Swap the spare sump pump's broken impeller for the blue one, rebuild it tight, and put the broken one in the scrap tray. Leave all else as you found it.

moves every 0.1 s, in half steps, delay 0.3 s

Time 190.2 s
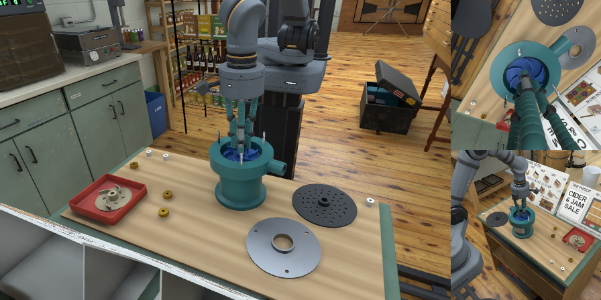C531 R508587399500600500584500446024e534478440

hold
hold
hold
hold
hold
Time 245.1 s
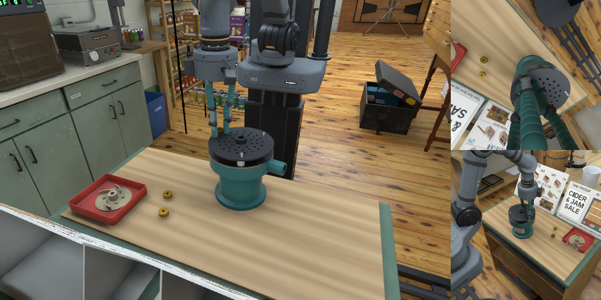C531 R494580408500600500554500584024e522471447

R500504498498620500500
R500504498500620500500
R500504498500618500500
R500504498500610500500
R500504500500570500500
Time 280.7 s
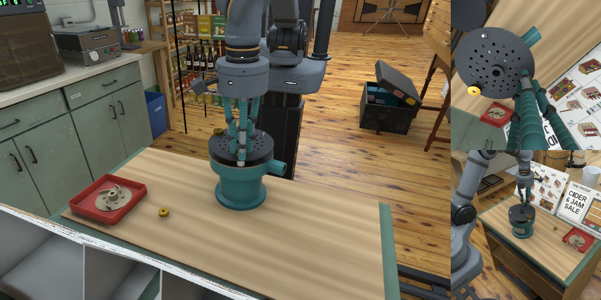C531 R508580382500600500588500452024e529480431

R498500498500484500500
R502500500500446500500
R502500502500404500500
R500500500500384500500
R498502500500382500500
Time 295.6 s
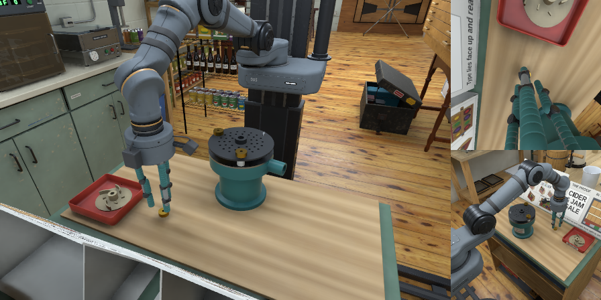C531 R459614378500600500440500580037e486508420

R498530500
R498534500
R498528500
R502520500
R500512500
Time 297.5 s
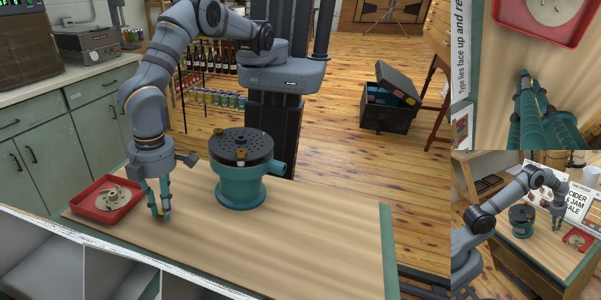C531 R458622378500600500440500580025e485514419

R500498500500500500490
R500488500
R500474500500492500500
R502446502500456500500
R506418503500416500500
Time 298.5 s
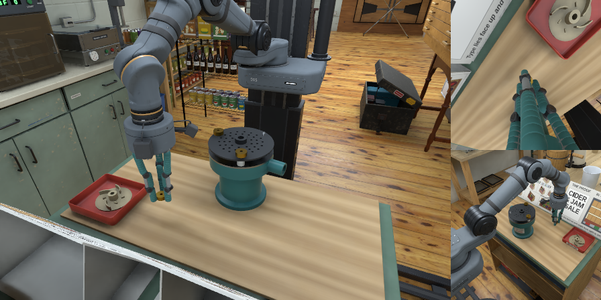C531 R460605379500600499409500541024e487502423

R560394527504394499500
R579418536502394498500
R598444544502392500500
R611472550502392500500
R617490551504394499500
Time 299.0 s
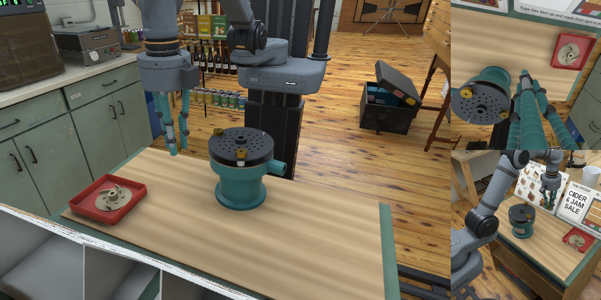C531 R472574384500600499416499446024e497483436

R617500551504394499500
R615502551502394498500
R607500549502394498500
R594500543502392498500
R568504530502392498500
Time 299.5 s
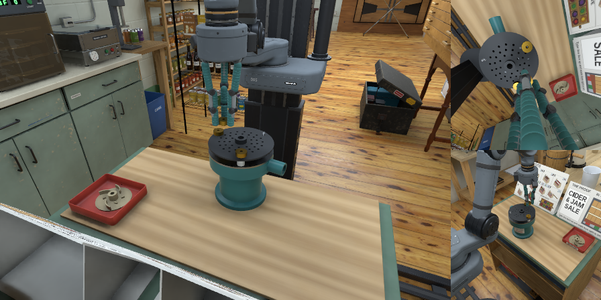C531 R498566395499600499490499401024e511471451

R543508520502402498500
R521508510500438498500
hold
hold
hold
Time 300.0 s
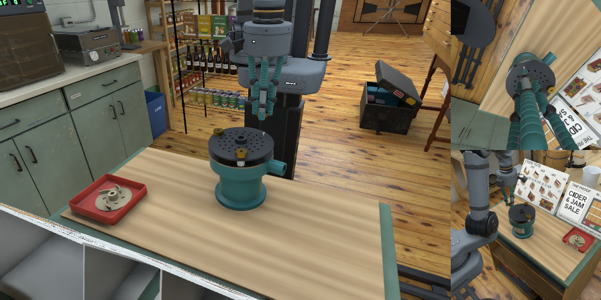C531 R522567406499600500583501444024e518468459

R500522500
R502544500
R502550500
R502540500
R500528500
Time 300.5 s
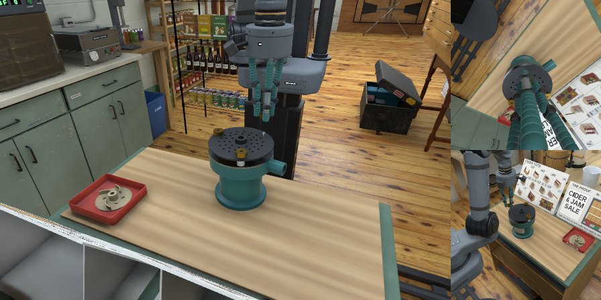C531 R523569407500600500588500452024e518468459

R500520502
R500510500
hold
hold
R500504500500548500500
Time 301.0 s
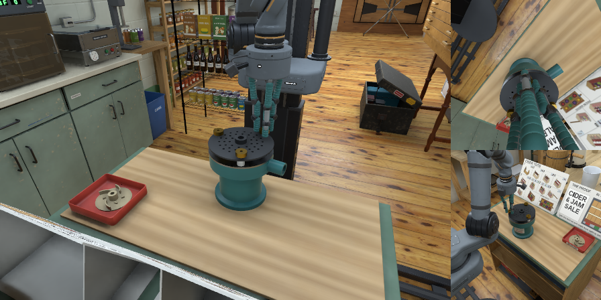C531 R523579407500600500588500452024e518470454

R500504500500596500500
R500504500500616500500
R500504500500618500500
R500504500500618500500
R500504500500618498500e516496493
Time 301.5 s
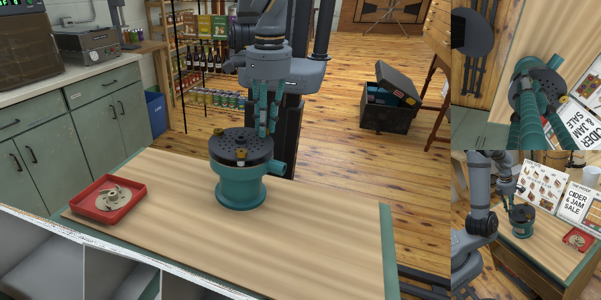C531 R523579407500600500558500419024e519470453

R500504500500618498500
R500504500502618500500
R500504500502618500500
R500504500500618500500
R498504500500618498500
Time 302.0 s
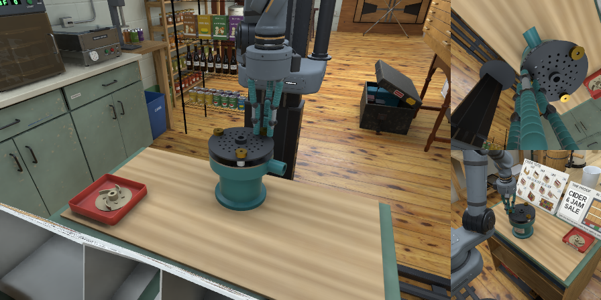C531 R523580407500600499455500411024e522468453

R498504500500618498500
R498504500500618500500
R498504500502618500500
R498504500500618498500
R498504500500618500500
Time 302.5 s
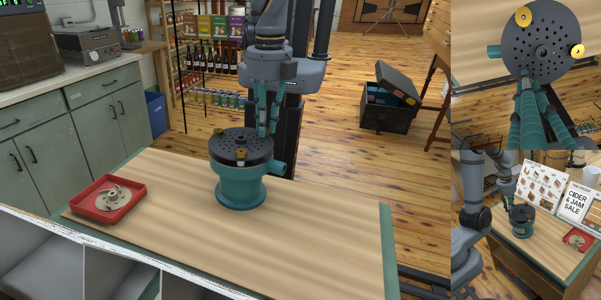C531 R524580407500600500400500499024e526468452

R498504502500618500500
R498504502500618500500
R498504502502618500500
R498504502502618498500
R500504502500618498500
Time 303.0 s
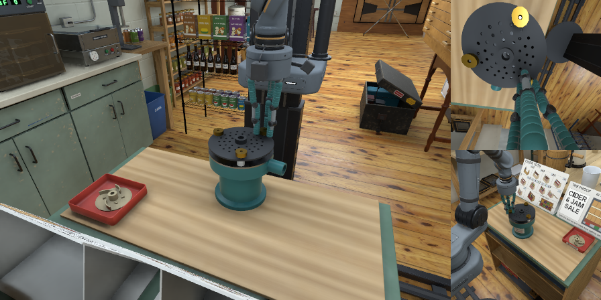C531 R524580407500600499453500588024e530468452

R500504502500618500500
R500504502502618500500
R500504502502618500500
R500504502502618498500
R500504502502618498500
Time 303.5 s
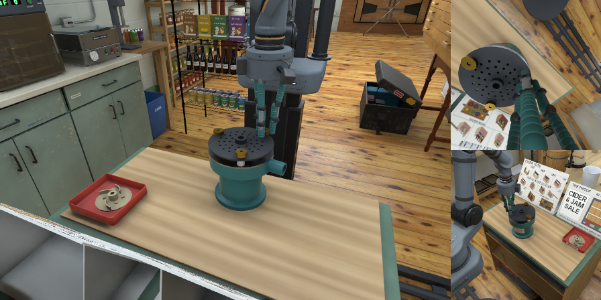C531 R523580407500600499556501583024e534468451

R500504502502620498500
R500504502500612500500
R500504502500570500500
hold
hold
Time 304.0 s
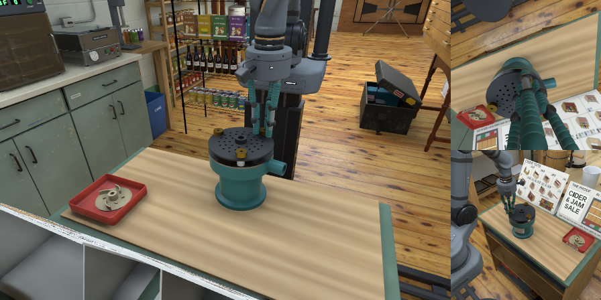C531 R523580407500600500599500489024e538469450

hold
R502502500502498500510
R502500500502488500509
R500500500500446500500
R500498502498404500500
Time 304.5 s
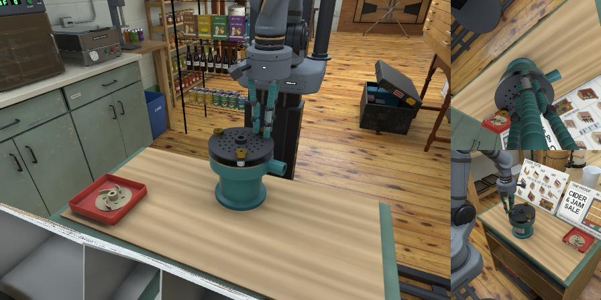C531 R523580407500600500595500469024e540469450

R500498500500384500500
R500500500500382500500
R500502500500382498500
R500500500500382498500
R500500500500382500500
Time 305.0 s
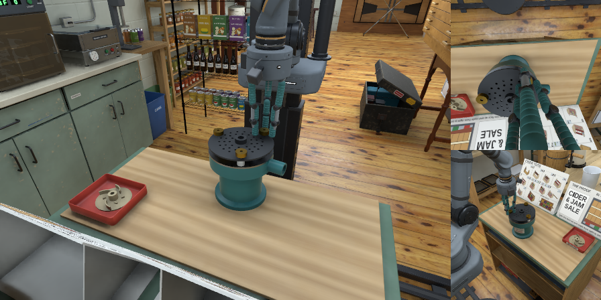C531 R523580407499600500592501539033e538468451

R500500500500380500500
R500500500500380500500
R500500500500382498500
R500500500500382498500
R500500500500382498500
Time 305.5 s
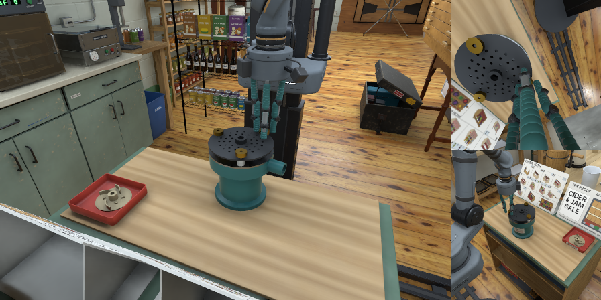C531 R524580407499600500517500599033e534468451

R500500500500382500500
R500500500498380500500
R500500500500380498500
R500500500500382498500
R498500500500382500500
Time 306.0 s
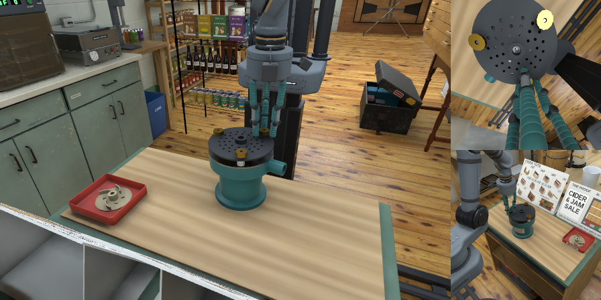C531 R524580407499600500413499549033e529468451

R500500500500382500500
R500500500500382500500
R500500500500382500500
R500500500500380500500
R500500500500388498500
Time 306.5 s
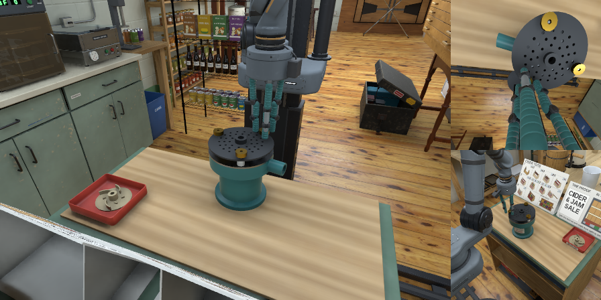C531 R524580407500600500417500444033e525468452

R500500500500430498500
R500500500500476500500
hold
R500500500
R498500500500502500484
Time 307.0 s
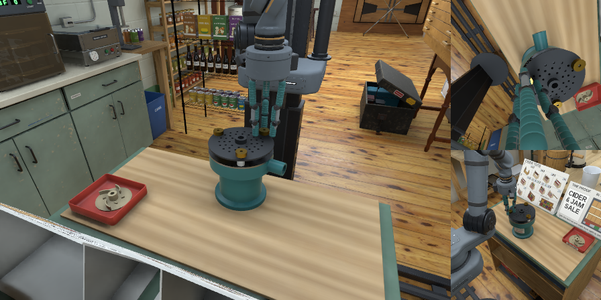C531 R523580407500600500489500401033e522469453

R498500500500504500500
R500500500500514500500
R502500500500554500500
R502500500500596500500
R502500500500616500500
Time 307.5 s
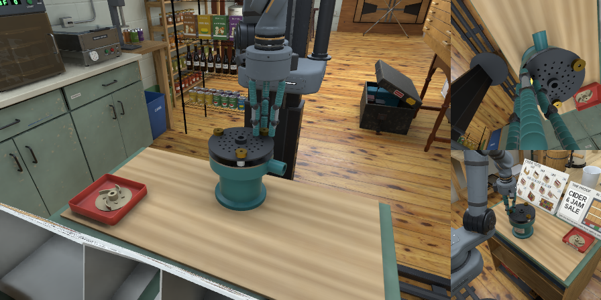C531 R523580407500600500487500401026e522469453

R500500500500618498500
R500500500500618498490
R500500500500620500500
R500500500500620500500
R500500500500618500500
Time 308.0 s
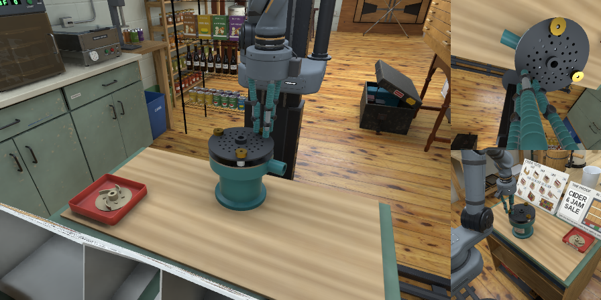C531 R523580407500600500413500450024e524468452

R500500500500618500500
R500500500500620500500
R500500500500620500500
R500500500500618500500
R500500500500618500500
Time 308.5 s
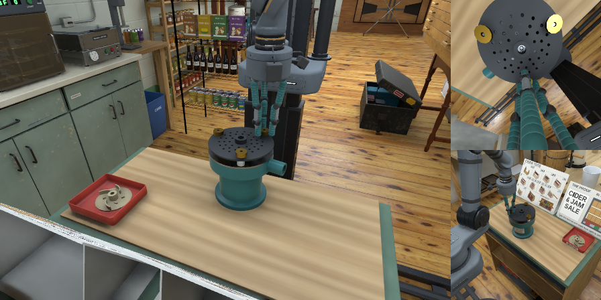C531 R523580407500600500411500546024e528468452

R500500500500618500500
R500500500500620500500
R500500500500620500500
R500500500500618498500
R500500500500618500500
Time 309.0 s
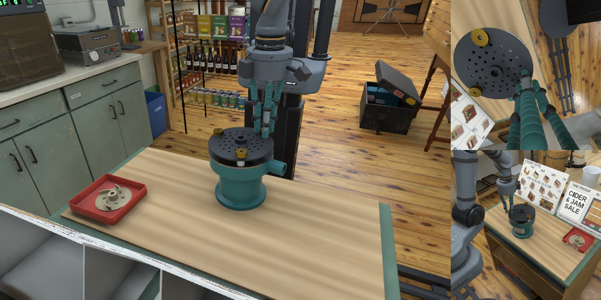C531 R524580407500600500513500599024e533468451

R500502502500620500500
R500502502500620500500
R500502502500618500500
R500502502500610500500
R500502502500570500500
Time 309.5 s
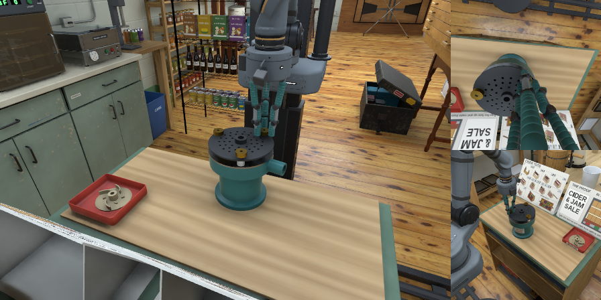C531 R523580407500600500595500532024e537468450

hold
hold
R500500502500500500500
hold
R500500502500498500510
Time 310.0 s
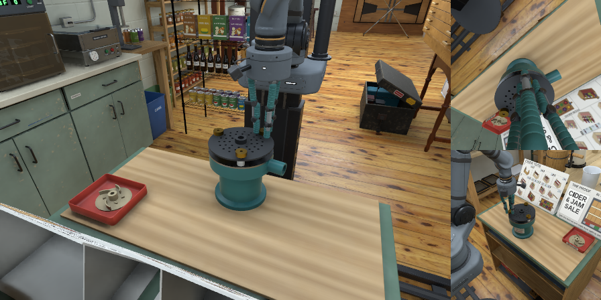C531 R523580407500600500595500468024e540469450

R500500502500496500509
R500500502500484500500
R502500498500444500500
R500500498500404500500
R498500500500384500500
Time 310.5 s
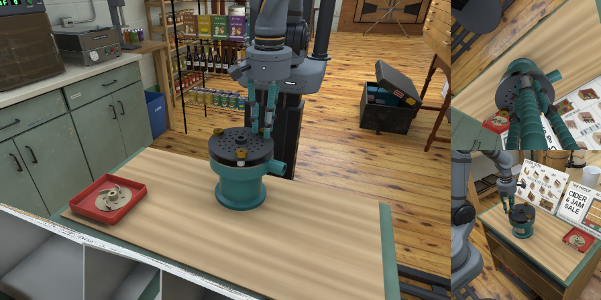C531 R523580407500600500595500470033e540469450

R498500500500382500500
R500500500500382500500
R502500500500382500500
R500500500500380498500
R500500500500380498500
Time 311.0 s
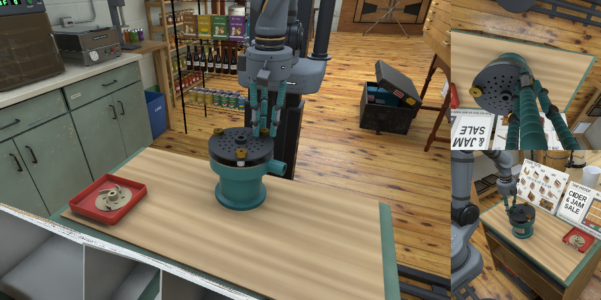C531 R523580407499600500581500558033e537468450

R500500500500382498500e475498506
R500500500498382500500
R498500502500382500500
R500500500500382498500
R500500498500382498500
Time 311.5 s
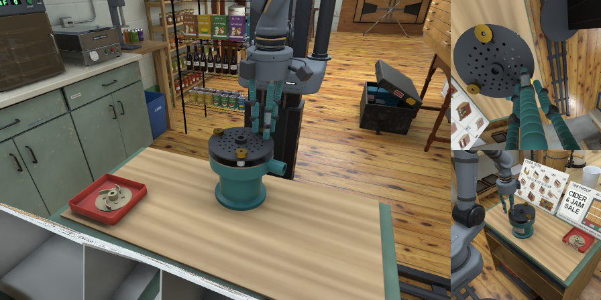C531 R524580407500600500495500600033e533468451

R500500500500382498500
R500500500500380500500
R500500500500380500500
R500500500500382500500
R500500500500382498500
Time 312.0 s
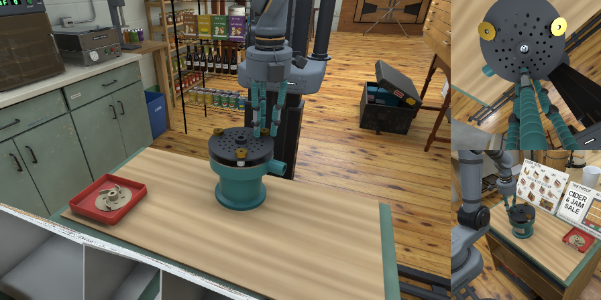C531 R523580407500600500404500529033e528468452

R500500500500382498500
R500500500500382500500
R500500500500380500500
R500500500500388500500
R500500500500430500500
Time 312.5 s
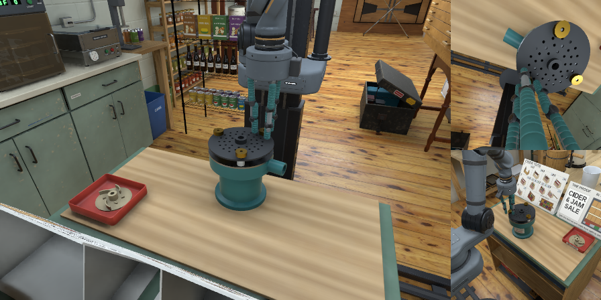C531 R523580407500600500432500427033e524468452

hold
hold
hold
R500500500500504500484
R500500500500514500500
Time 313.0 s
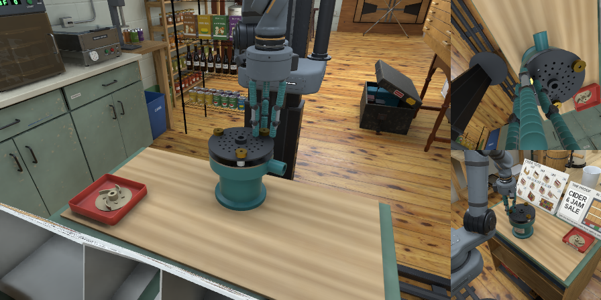C531 R523580407500600500490500401033e521469453

R500500500500554500500
R500500500500596500500
R500500502500616498500
R500500502500618498500
R502500500500620500500
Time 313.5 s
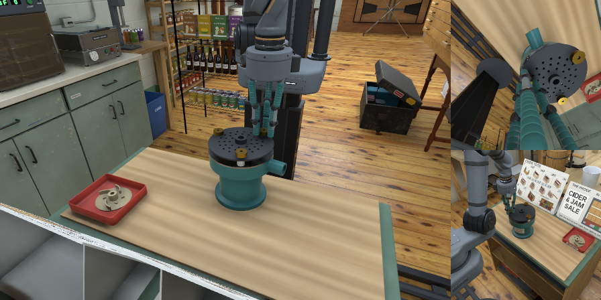C531 R523580407500600500462500407025e522469453

R502500500500620500490
R502500500500620500500
R500500500500618500500
R500500500500618498500
R500500500500618498500
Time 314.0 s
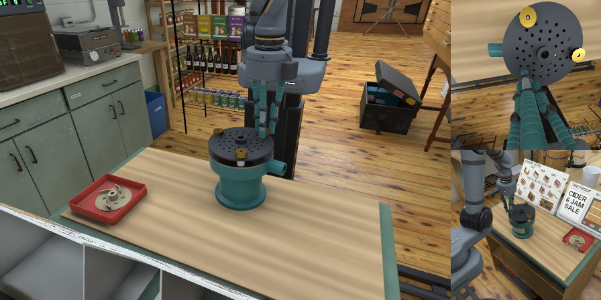C531 R523580407500600500400500493024e525468452

R500500500500620500500
R500500500500620500500
R500502500500620498500
R500502500500618498500
R500502500500618500500
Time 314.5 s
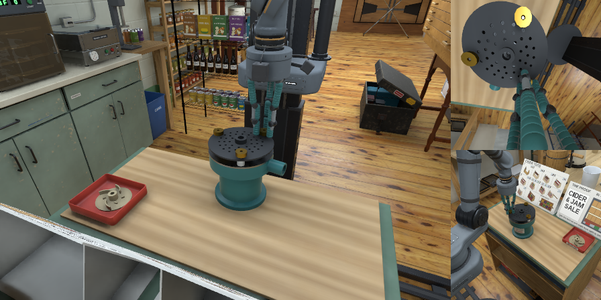C531 R523580407500600500449500586024e529468452

R500502500500618500500
R500502500500620498500
R500502500500620498500
R500502500500618498500
R500502500500618498500
